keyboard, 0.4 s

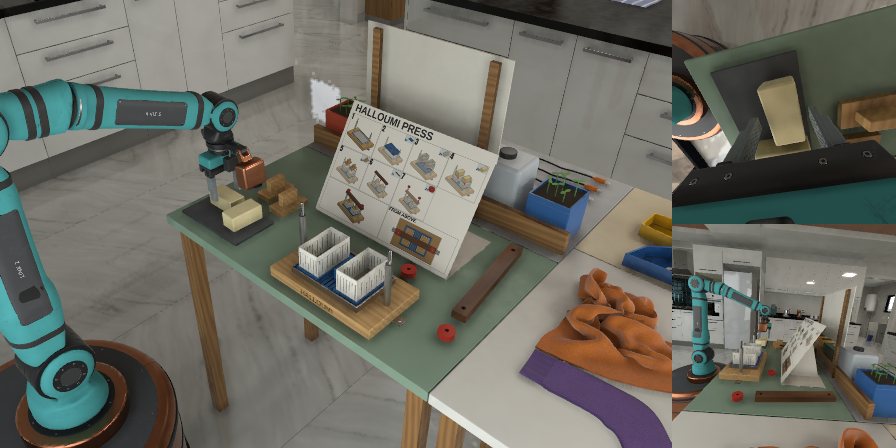R -288 854 1334, 0 100 0, 68 0 74, 67. Camera 913, 0 59 81, 100 0 0

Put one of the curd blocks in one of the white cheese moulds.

> x10
